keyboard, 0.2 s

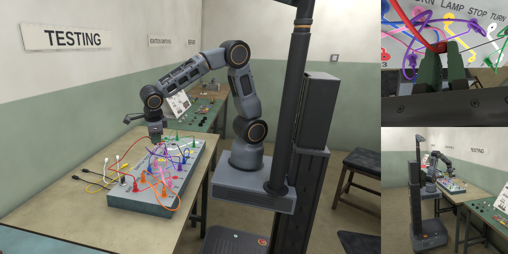R -132 362 861, 2 96 29, -24 -27 93, 11. Base. Camera 532, 1 34 94, 100 -2 0

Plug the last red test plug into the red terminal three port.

> d18 r3 s16 k3 e4 j6 x11
